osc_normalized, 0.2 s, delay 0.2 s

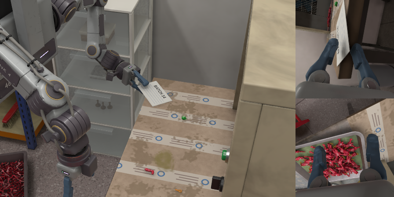R 414 -278 191, 0 0 -100, 0 100 0, 72. L 285 336 1, 93 -32 -17, -17 6 -98, 23. Base. Camera 806 -781 936, -32 71 -63, 91 42 1

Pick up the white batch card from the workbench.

[0.000, 0.000, 0.000, 0.000, 0.000, 0.000, -1.00, -0.001, -0.001, 0.012, 0.000, 0.000, 0.000, 1.00, 0.000, 0.000, 0.000]
